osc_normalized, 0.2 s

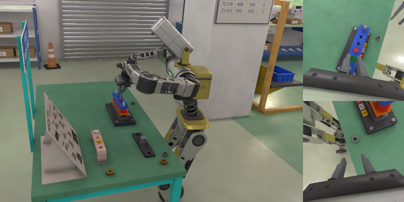R 292 -353 104, -2 46 -89, 100 5 0, 46. L 401 -25 201, 18 -46 -87, -94 -34 -1, 20. Base. Camera 505 1631 861, -16 -90 -40, -99 15 6

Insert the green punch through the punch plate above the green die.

[0.000, 0.000, 0.000, 0.000, 0.000, 0.000, 0.17, -0.012, -0.030, -0.048, 0.000, 0.000, 0.000, 1.00, 0.000, 0.000, 0.000]
